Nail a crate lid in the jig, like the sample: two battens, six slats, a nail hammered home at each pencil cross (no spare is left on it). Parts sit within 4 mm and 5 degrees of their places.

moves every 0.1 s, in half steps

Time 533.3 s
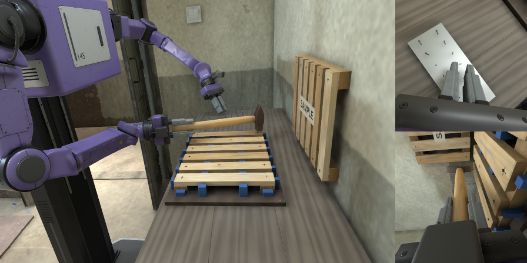C521 R495574449599502513499599488026e405558368 L525587524535581454421500439013e443492575

R433316488508498442500
R445362492509500455500
R510570500497500522500
R564718510490500571500
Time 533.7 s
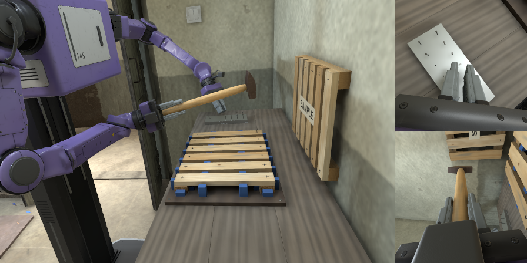C521 R488557448598485513516598491025e403557364 L524586524536581454421500439013e443492575

R539608507495500540500
R473396496505500472500
R435308489508500445500
R446352490507500458500
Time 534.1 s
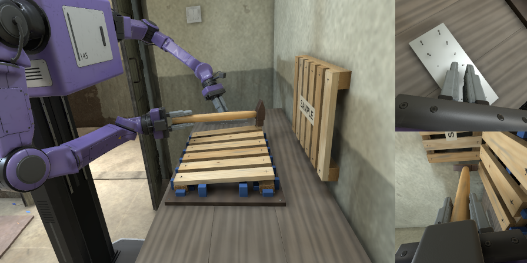C521 R492561449599494513508599489029e403557365 L526588524535581454421499439013e443492575

R499530497499500512500
R564702510492500562500
R562672508493500553500e539506524
R496466499503500485500e532494481
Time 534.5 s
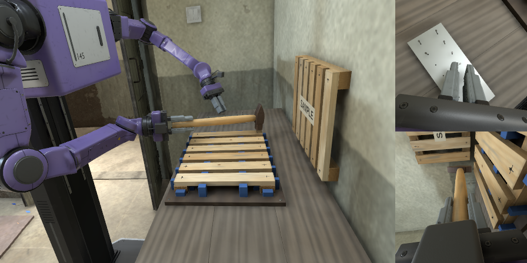C521 R496573450599509513493599487027e405558368 L525587524535581454421500439013e443492575

R437320489509500441500e519486450
R430316486509500444500
R451380491
hold
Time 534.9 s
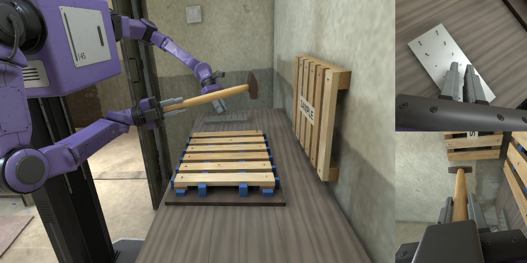C521 R487552448598485513516598491025e407556362 L525587524535581454421500439013e443492575

R497482501501500491500
hold
R501494498500500493500
R497492498501500491500
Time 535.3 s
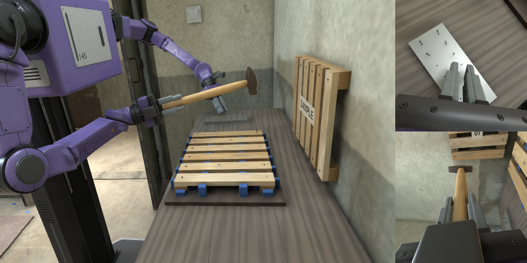C521 R487550448598484513517598491025e407556361 L525587524535581454421500439013e443492575

R497494498502500489500
hold
hold
R500496500
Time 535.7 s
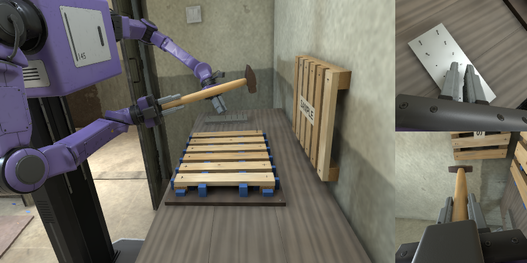C521 R487550448597482513519598491025e407556361 L525587524535581454421500439013e443492575

hold
R498496499500500493500
R484512492498494496500
R457538478494482505500
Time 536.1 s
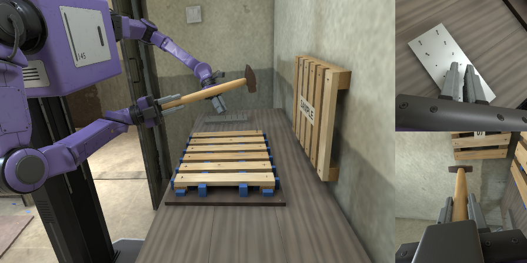C521 R487550448597481514520598491025e407556361 L525587524535581454421500439013e443492575

R428566463490472515500
R409582452488466518500
R413592453489468517500
R431604463492476512500
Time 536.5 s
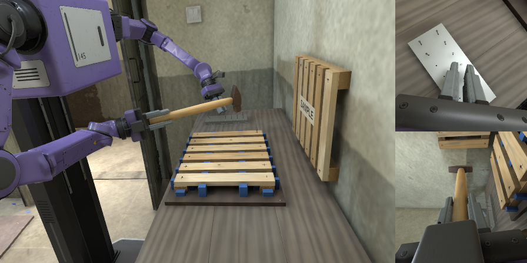C521 R475562442595494531511599487025e403548345 L525587524535581454421500439013e443492575

R456598475495484507500
R477572487
R491540496
hold
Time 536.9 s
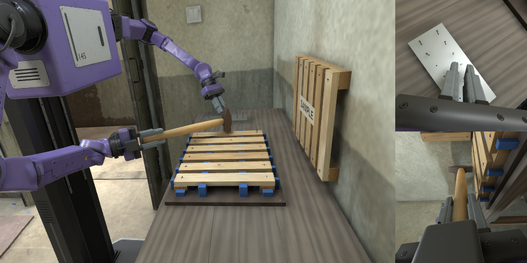C521 R469575439592499538507599485025e402546341 L525587524535581454421500439013e443492575

R498504499502500501510
R498498499502500501505
R500500500
hold
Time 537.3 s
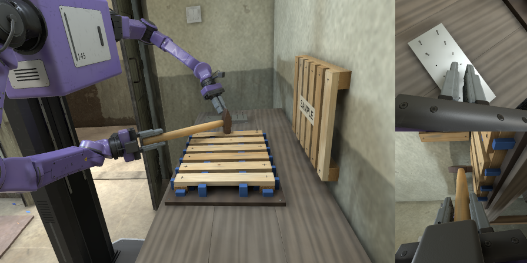C521 R469576439593500538506599486030e402546341 L525587524535581454421500439013e443492575

R506500502
R517500507
R528500512
R536500515
